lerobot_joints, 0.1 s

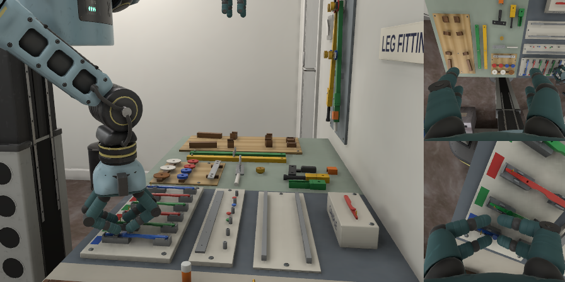R joints 52 83 -102 117 64 -48 16, 277 -342 9, -4 8 -100, 89 45 0, 7, tips 19 -12 109, 19 12 109, -19 12 109, -19 -11 109. L joints 114 39 -92 102 -69 99 -25, 434 124 409, 0 0 -100, 0 -100 0, 112, tips 19 66 131, 19 -66 131, -19 -66 131, -19 66 131. Torso joints 800. Base. Camera 515 -957 316, -13 97 -23, 99 13 -1
{"right_j1.pos": 52.1, "right_j2.pos": 83.4, "right_j3.pos": -102.0, "right_j4.pos": 117.3, "right_j5.pos": 63.9, "right_j6.pos": -48.1, "right_j7.pos": 15.8, "right_grip.pos": 7, "right_thumb_x.pos": 18.6, "right_thumb_y.pos": -11.9, "right_thumb_z.pos": 109.1, "right_index_x.pos": 18.6, "right_index_y.pos": 11.7, "right_index_z.pos": 109.0, "right_middle_x.pos": -18.6, "right_middle_y.pos": 11.6, "right_middle_z.pos": 108.8, "right_ring_x.pos": -18.6, "right_ring_y.pos": -11.3, "right_ring_z.pos": 108.7, "left_j1.pos": 114.2, "left_j2.pos": 38.6, "left_j3.pos": -91.7, "left_j4.pos": 102.3, "left_j5.pos": -68.5, "left_j6.pos": 99.0, "left_j7.pos": -24.9, "left_grip.pos": 100, "left_thumb_x.pos": 18.6, "left_thumb_y.pos": 66.1, "left_thumb_z.pos": 131.0, "left_index_x.pos": 18.6, "left_index_y.pos": -66.1, "left_index_z.pos": 131.0, "left_middle_x.pos": -18.6, "left_middle_y.pos": -66.1, "left_middle_z.pos": 131.0, "left_ring_x.pos": -18.6, "left_ring_y.pos": 66.1, "left_ring_z.pos": 131.0, "t1.pos": 799.9, "forward.pos": 0.0, "left.pos": 0.0, "turn_left.pos": 0.0}

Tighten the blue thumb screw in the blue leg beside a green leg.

{"right_j1.pos": 52.5, "right_j2.pos": 83.6, "right_j3.pos": -102.1, "right_j4.pos": 117.5, "right_j5.pos": 64.5, "right_j6.pos": -50.0, "right_j7.pos": -2.7, "right_grip.pos": 7, "right_thumb_x.pos": 18.6, "right_thumb_y.pos": -12.2, "right_thumb_z.pos": 108.8, "right_index_x.pos": 18.6, "right_index_y.pos": 12.0, "right_index_z.pos": 108.8, "right_middle_x.pos": -18.6, "right_middle_y.pos": 12.0, "right_middle_z.pos": 108.7, "right_ring_x.pos": -18.6, "right_ring_y.pos": -11.7, "right_ring_z.pos": 108.7, "left_j1.pos": 114.2, "left_j2.pos": 38.6, "left_j3.pos": -91.7, "left_j4.pos": 102.3, "left_j5.pos": -68.5, "left_j6.pos": 99.0, "left_j7.pos": -24.9, "left_grip.pos": 100, "left_thumb_x.pos": 18.6, "left_thumb_y.pos": 66.1, "left_thumb_z.pos": 131.0, "left_index_x.pos": 18.6, "left_index_y.pos": -66.1, "left_index_z.pos": 131.0, "left_middle_x.pos": -18.6, "left_middle_y.pos": -66.1, "left_middle_z.pos": 131.0, "left_ring_x.pos": -18.6, "left_ring_y.pos": 66.1, "left_ring_z.pos": 131.0, "t1.pos": 799.9, "forward.pos": -0.1, "left.pos": 0.0, "turn_left.pos": 0.0}
